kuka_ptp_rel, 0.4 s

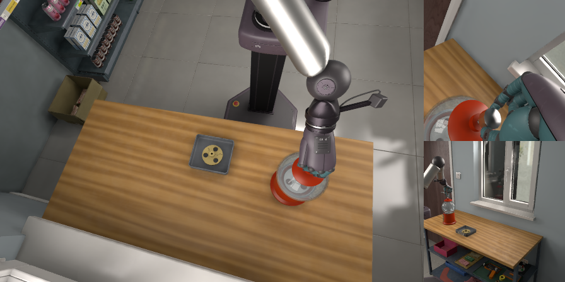R joints 28 39 62 107 100 -36 -113, 552 175 340, 0 0 -100, 98 22 0, 12, tips 15 28 124, 15 66 125, 7 45 62, -10 43 56, -22 41 51. Torso joints 838. Base. Camera 735 27 939, -31 -20 -93, -23 96 -14

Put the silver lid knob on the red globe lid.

PTP_REL {A1 -0.28, A2 0.24, A3 -0.26, A4 -0.12, A5 -0.35, A6 0.03, A7 0.27}
GRIP(0.0)
